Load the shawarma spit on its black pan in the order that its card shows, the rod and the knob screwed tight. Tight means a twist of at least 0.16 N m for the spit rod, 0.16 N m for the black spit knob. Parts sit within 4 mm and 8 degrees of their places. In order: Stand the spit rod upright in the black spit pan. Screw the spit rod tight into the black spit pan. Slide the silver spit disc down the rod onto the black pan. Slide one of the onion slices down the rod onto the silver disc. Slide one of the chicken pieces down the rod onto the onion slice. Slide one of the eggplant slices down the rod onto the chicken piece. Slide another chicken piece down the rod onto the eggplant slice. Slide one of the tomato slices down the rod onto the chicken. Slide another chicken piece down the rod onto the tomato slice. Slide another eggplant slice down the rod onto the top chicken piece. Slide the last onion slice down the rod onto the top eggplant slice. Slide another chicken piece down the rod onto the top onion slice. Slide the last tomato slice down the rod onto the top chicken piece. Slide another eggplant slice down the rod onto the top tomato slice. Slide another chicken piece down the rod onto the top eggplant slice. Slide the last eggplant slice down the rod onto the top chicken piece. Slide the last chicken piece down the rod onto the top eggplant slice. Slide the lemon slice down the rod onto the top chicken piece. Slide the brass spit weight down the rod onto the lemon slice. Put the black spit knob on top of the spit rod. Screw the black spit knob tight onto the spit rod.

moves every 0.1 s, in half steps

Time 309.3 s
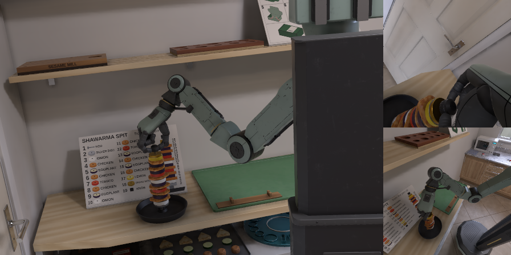C516 R454622610492599515412500453012t522534629i523576630m508553583r487548574e536612573

R502498499501582502500i502489496m500500496r500501497
R500500500501584502500
R500500500500584500500m500500496r500501497
R500500500502584499500
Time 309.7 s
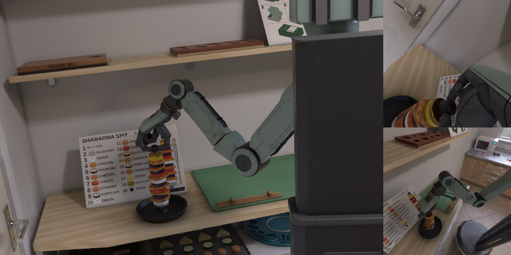C516 R455622610501599516400500507012t522534629i524576631m508553580r487549571e538619562

R499500498502584499500i502489495m500501497r500501497
R499500498502584499500
R499500498501586497500
R499500498501586497500r500502499
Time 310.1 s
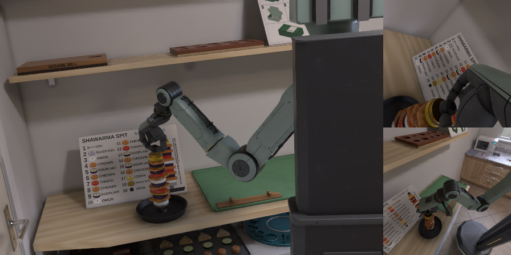C516 R456622610512599511431500572012t522534629i524576631m508554576r487550568e533618555

R499500498501586497500
R499500498501584497500t501508497i501491496
R499500498501562497500t501503499i501496499r500499500
R497500499501532497500t500499500i501500500
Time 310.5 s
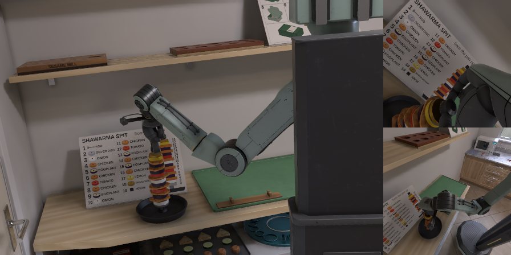C516 R456622609516599503483500598012t522534629i523576631m508554576r487552567e523612552

R498500501501500497500i500501500
R498500501499470498500t500499500
R498500501499442498500t501499499i500501499
R498502501500420500500t500497500i500502500
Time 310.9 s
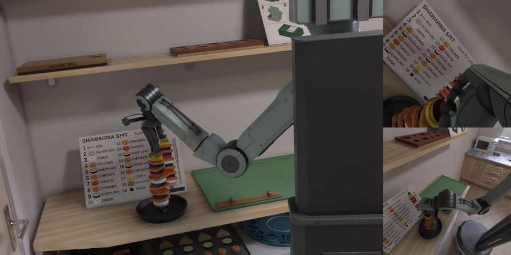C516 R456621609516598506464500593015t522532629i524578631m508554576r487551567e526614552

R501502502500412500500t500494500i499506499m500499503r500499503
R501500502500410500500m500499507r500499506
R501500502498410501500t500498500m500498509r500497508
R498500501498412501500t501502499i500501500m500499508r500498507
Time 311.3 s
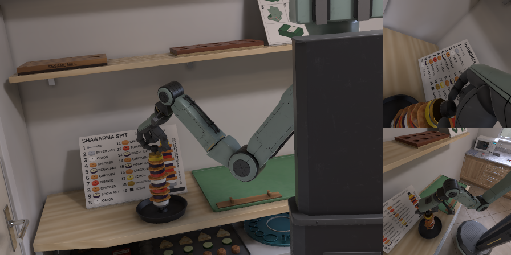C516 R455622610509598516413500549023t522526629i523584630m508552583r487549573e536619557

R498500501498412501500t500503499m500500506r500499506
R500500500498412501500
R500500500498410501500t500501500m499501502
R500500500496408502500r500500501
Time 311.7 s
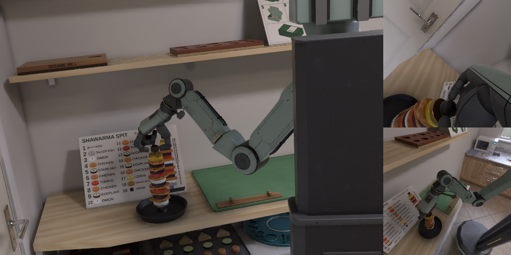C516 R454622610498598519401501484020t522529628i523584630m508552589r487548579e538616567

R500500500496416502500t500502500i500497500m500500501
R500500500498436501500t500504500i500495500
R500500500497458499500t500504500
R499498498497480499500t500503500i500495500
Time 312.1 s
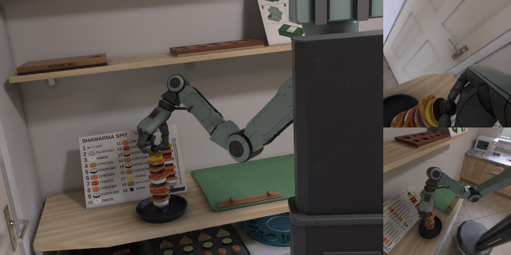C516 R454622609489598514421500438015t522532629i523580630m508552589r487548579e535609575

Rt500498500i501495500
Rt500497500i501495500
R500500500t500501499i500499499
R501500502500506500500t500506498i500496498m500500498r500501498
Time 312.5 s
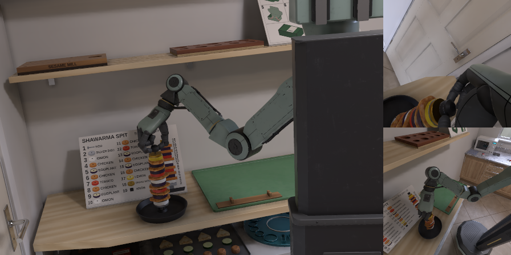C516 R453622609489598513423500437015t522530629i524576631m508552589r487548579e535609576

R503500501500516500500t501510497i501493496m500499496r500500496
R503500501500536500500t501510497i502491496
R500500500500562500500t501510497i502490496m500500496r500500497
R502500499500578500500m500500496r500500497
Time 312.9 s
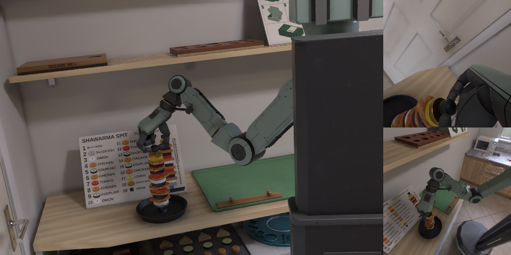C516 R454622610493599516408500461011t522534628i524576630m508552585r487548575e537613571

R502500499500584500500m500500496r500500497
R500500500502584499500i501489496m500500496r500501497
R499500498502584499500m500500496r500501497
R499500498502584499500
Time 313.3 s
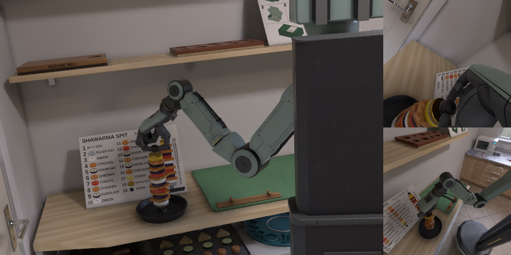C516 R455622610504599516403500525011t522534629i523576631m508552580r487549571e538619561

R499502498502584499500m500501497r500501497
R499502498502586499500
R499500498501586497500
R499502498501586497500m500501498r500502499
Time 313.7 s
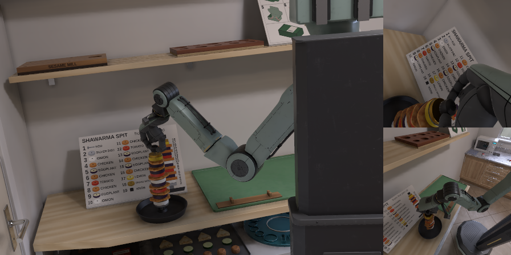C516 R456622610513599510439500579012t522534629i523576631m508553577r487550569e531617554

R499502498501586497500
R499500498501572497500t501505498i501494498m500500499r500501500
R497500499501544497500t500501500i500499500m500499501r500499501
R497500499501512497500t500499500i500501500
